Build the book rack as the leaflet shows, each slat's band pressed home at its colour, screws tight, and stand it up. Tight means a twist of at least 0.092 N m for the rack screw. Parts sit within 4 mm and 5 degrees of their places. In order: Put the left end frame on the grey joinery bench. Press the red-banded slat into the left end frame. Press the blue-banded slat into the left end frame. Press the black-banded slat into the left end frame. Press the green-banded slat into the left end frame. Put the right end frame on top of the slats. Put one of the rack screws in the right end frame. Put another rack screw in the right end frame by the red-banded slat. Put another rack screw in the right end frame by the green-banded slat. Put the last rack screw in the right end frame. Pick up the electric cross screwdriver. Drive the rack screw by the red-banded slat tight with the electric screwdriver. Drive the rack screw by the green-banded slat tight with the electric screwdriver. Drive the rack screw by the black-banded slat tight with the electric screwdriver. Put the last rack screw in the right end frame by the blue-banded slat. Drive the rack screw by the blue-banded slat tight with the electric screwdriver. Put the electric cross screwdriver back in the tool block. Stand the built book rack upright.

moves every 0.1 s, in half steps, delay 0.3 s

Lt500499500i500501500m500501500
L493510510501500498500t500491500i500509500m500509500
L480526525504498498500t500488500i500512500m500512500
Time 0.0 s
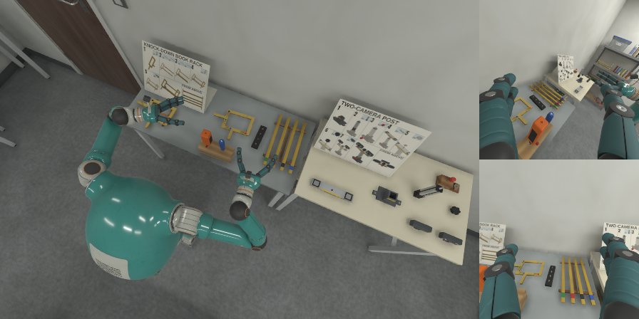C570 R520722335530506595595488471126t500425646i512574647m488574647e523786255 L441716382598507517518465408126t500575645i512426647m488426647e347769402

L466542539507496497500t500489500i500511500m500511500
L455552552508494496500t500492500i500511500m500511500
L443556558509492497500t500494500i500511500m500511500
L434556561508490498500t500494500i500511500m500511500
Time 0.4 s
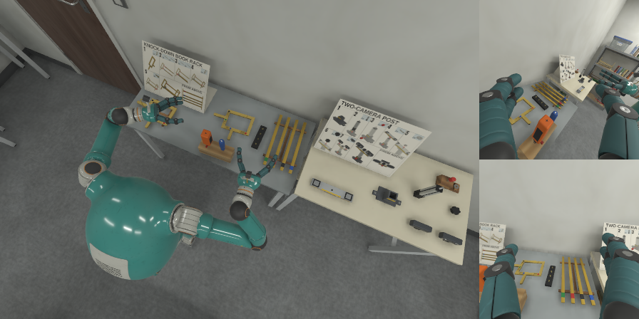C570 R520722335530506595595488471126t500425646i512574647m488574647e523786255 L438720386598506518519467408112t500565646i512436647m488436647e343773402

L428552559507490500500t500494500i500511500m500511500
L424548557507490500500t500493500i500511500m500511500
L419544554506488502500t500492500i500511500m500511500
L416542549505488503500t500492500i500511500m500511500
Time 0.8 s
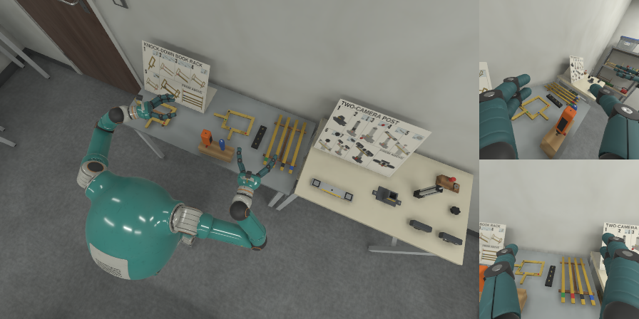C570 R520722335530506595595488471126t500425646i512574647m488574647e523786255 L425732398597503524524472407090t500557646i512449647m488449647e324786395

L412538544505488506500t500491500i500512500m500512500e420518440
L408534539505486511500t500491500i500512500m500512500e427510440
L404528534504484515500t500491500i500511500m500511500e429502441
L401524527503484517500t500489500i500506500m500506500
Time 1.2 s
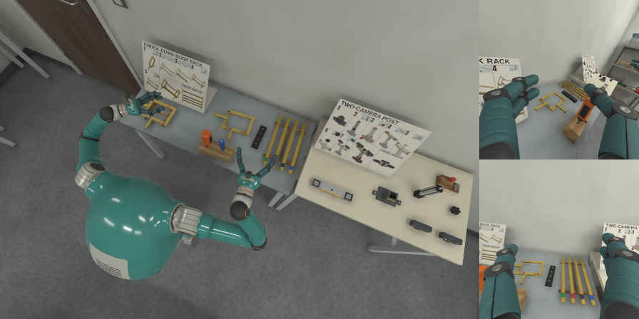C570 R520722335529506595595488471126t500425646i512574647m488574647e523786255 L406742410594503533532477408068t500548646i512462647m488462647e302793383

L400518519502484518500t500488500i500504500m500504500
L398514515499480519500t500495500
L397508509495478521500t500491498i500508498m500508498
L397500502492478522500t500495500i500500499m500500499
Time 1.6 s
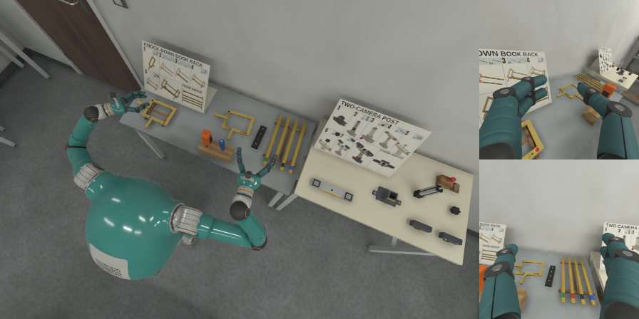C570 R520722335530506595595488471126t500425646i512574647m488574647e523786255 L384748416589513543545484412045t500535646i512474647m488474647e287794369

L397494497491476523500t500491498i500505499m500505499
L403488496489474524500t500499500i500497501m500497501
L410480494486472524500
L412474490486472524500
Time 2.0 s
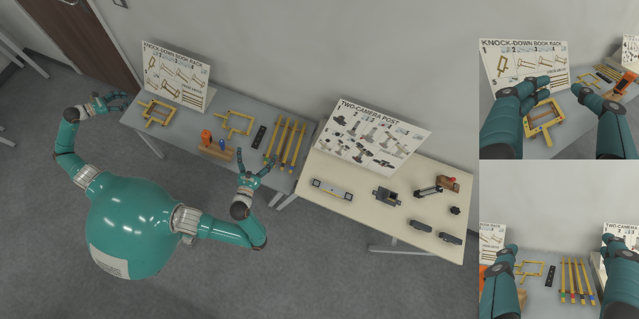C570 R520722335530506595595488471126t500425646i512574647m488574647e523786255 L360749418578527556561490421032t500526645i512478646m488478646e276791358

L420474489485474521500
L429474487486476520500
L445476489489480516500
L458480493491484513500
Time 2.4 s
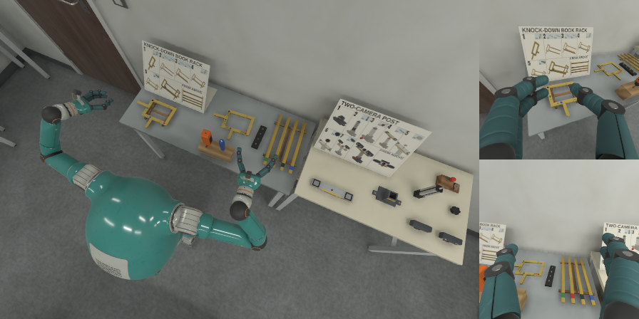C570 R520722335530506595595488471126t500425646i512574647m488574647e523786255 L340745416559546566576495435033t500526645i512476647m488476647e269781354

L473488496494490508500
hold
hold
hold
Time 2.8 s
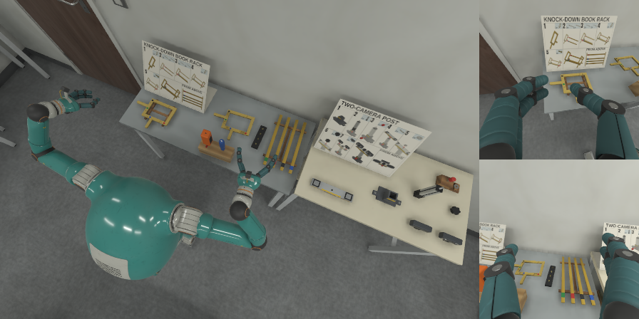C570 R520722335530506595595488471126t500425646i512574647m488574647e523786255 L329740414545557569584500446033t500526645i512476647m488476647e266771354

R500496500 L500496500
R498486499e499486494 L500486500e504490505
R499474497e497474493 L498474499e504478505
R499464497e497464493 L499462497e502466501
R500454500e500454493 L501454498e500456500
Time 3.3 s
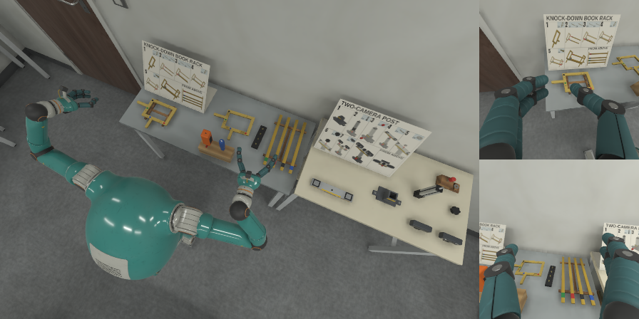C570 R520721335530506595595488471126t500425646i512574647m488574647e524786255 L328740413544557569585500447033t500526645i512476647m488476647e266769354

R500444500501500498500e503444492 L500444500e501446503
R499446497e502448494 L500446500e499450502
R499450497e501450496 L501450498503500499500e499452497
R500454500502500501500e499454494 L498454499e499458494
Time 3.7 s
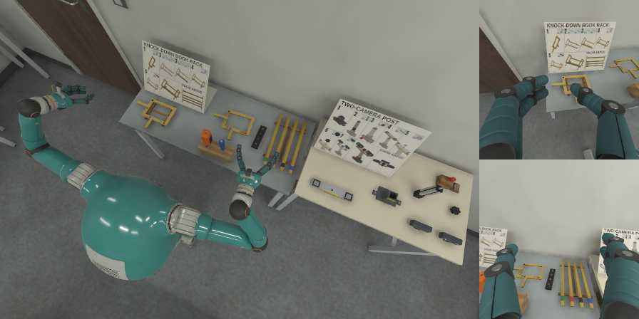C570 R520712334530506595595488471126t500425646i512574647m488574647e523777254 L328730413544557570585500447033t500526645i512476647m488476647e267762355

R498458499e496460492 L498460499e499460494
R499458497e496458492 L500458500e497456493
R498456499e496456492 L501456498e497454493
R498454499e496454492 L499452497e497450491
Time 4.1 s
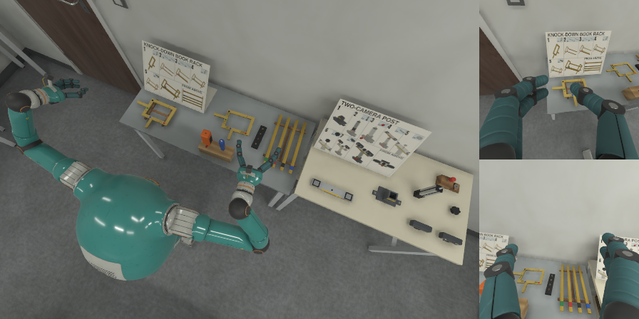C570 R520700334530505595595488471126t500425646i512574647m488574647e524766253 L328719413544556570585500447033t500526645i512476647m488476647e267751355

R499456497e492456490 L498454499e496452488
R501456498501500498500e492454487 L500456500500500500500e495452487
R500460500e493458485 L500462500e494454484
R500466500500500500500e492462487 L500466500e494458484
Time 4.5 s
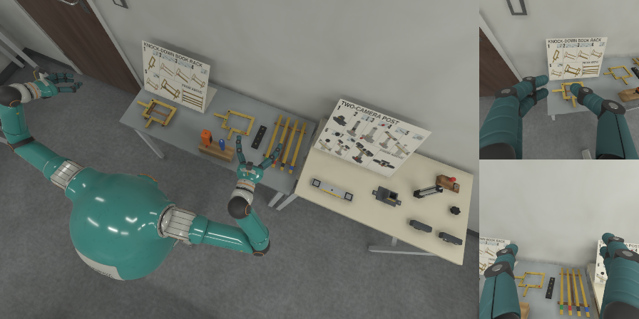C570 R519690334530505595595488471126t500425646i512574647m488574647e523756251 L328708412544556570585500447033t500526645i512476647m488476647e266740353

R501472503499500502500e490462483 L502470501e494458481
R501480506e485468480 L502480504497500501500e491460477
R503494507497500501500e488480482 L501494506e494474484
R503506507 L502506504
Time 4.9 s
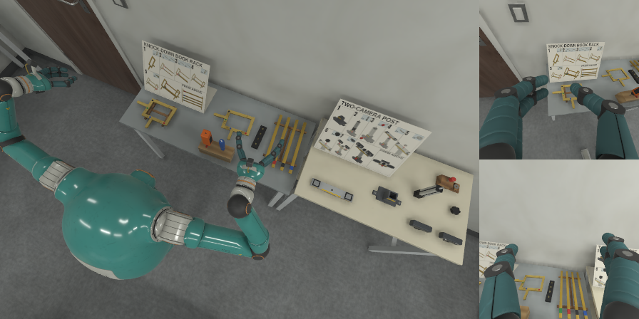C570 R519681334530504595595487471126t500425646i512574647m488574647e521746248 L328700412544556570585500447033t500526645i512476647m488476647e265730350

R502508504497500501500
L500496500500500500500
hold
hold
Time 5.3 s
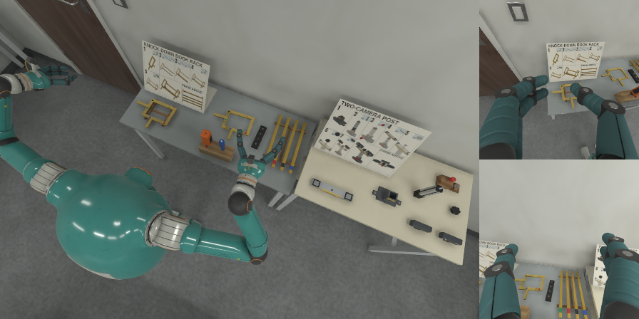C570 R520682335530506595595488471126t500425646i512574647m488574647e519742245 L328700414543558569585500447033t500526645i512476647m488476647e264724347

B502499500
B509495499
B520489498
B531482496
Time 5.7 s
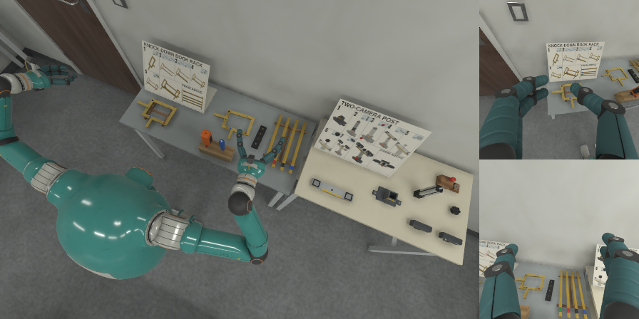C570 R520681335530506595595487471126t500425646i512574647m488574647e519742245 L328699413543558569585500447033t500526645i512476647m488476647e264724347

B540477495
B548473494
B552470494
B552470494
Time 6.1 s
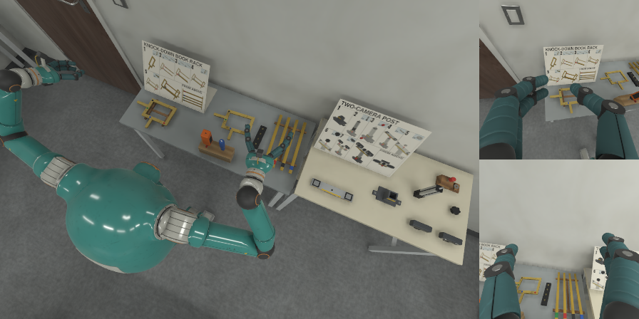C570 R529681341531506595595487470126t500425646i512574647m488574647e526742250 L338699421544557569584500446033t500526645i512476647m488476647e271724354

B551471494
B547473494
B540477495
B531482497
